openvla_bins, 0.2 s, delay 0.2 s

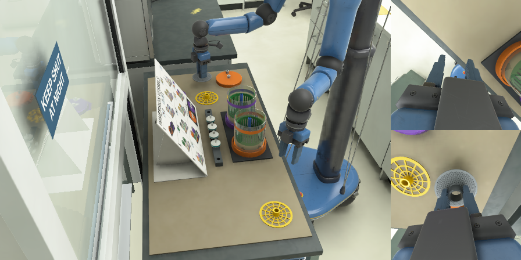R 31 -267 1808, 4 77 64, -40 -57 71, 30. L 327 92 1344, -4 84 54, -65 -44 63, 44. Base. Camera 1026, -5 -77 -64

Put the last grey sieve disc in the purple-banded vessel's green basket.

140 128 94 127 115 118 0 128 128 128 128 128 128 120 128 128 128
